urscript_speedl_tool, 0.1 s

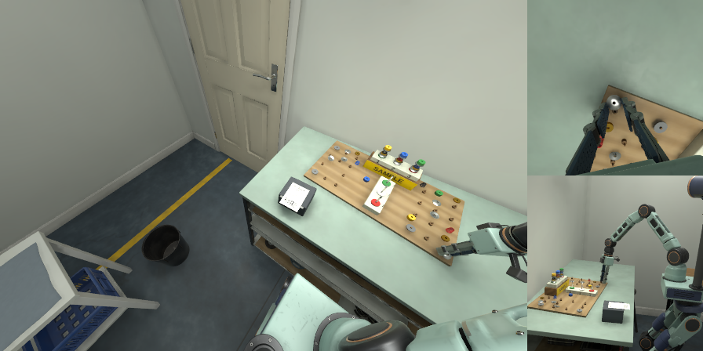R 641 635 172, 1 99 12, -100 0 7, 30. Base. Camera 672, 0 78 62, 100 0 0

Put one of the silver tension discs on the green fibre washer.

speedl(in_tool([-0.114, 0.041, -0.083, 0.00, 0.08, 0.00]), a=5)
rq_move(209)
set_base([0.000, 0.000, 0.00])
